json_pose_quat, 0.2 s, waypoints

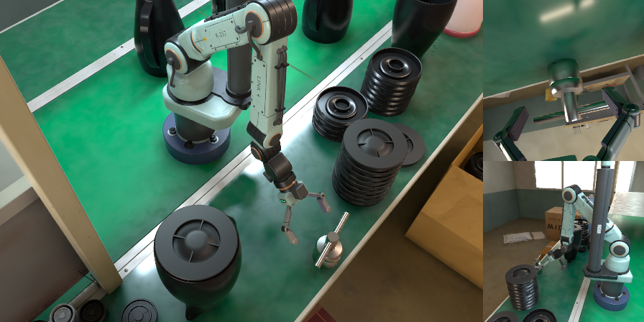R 132 369 74, 20 68 -71, -96 28 0, 92. Camera 593 450 915, -52 -28 -81, -48 87 1
{"arm": {"position": [0.132, 0.369, 0.074], "rotation": [0.306, -0.557, 0.737, 0.229], "gripper": 0.092}}

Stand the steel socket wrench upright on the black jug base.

{"arm": {"position": [0.142, 0.406, 0.033], "rotation": [0.307, -0.560, 0.735, 0.229]}}
